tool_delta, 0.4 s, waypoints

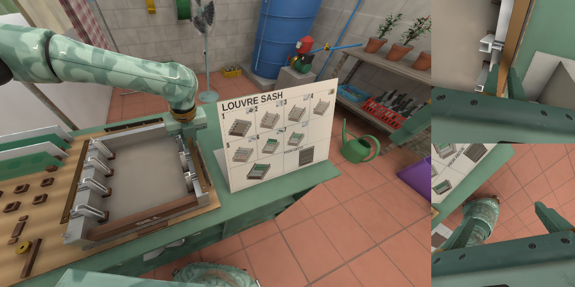R 388 187 168, 1 100 -1, 99 -1 -10, 110. L -85 367 310, -1 100 1, 94 0 34, 17. Base. Head 5 50. Camera 1245, 0 77 64, 100 0 0

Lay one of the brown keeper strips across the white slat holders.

R500500500 L500500511500500500483 B500500500
